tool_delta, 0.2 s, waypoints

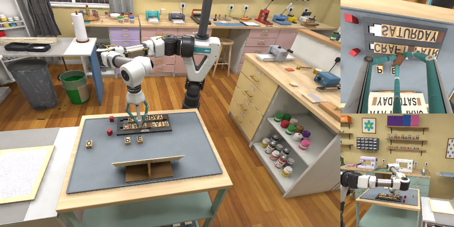R -122 646 711, 4 100 6, 97 -3 -23, 27, tips 0 -9 199, 22 12 199, -23 12 200. Base. Camera 721, 4 63 78, 100 -6 0

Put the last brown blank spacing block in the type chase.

R523434501502506466485t500504498i493497498m507496498 B500500500
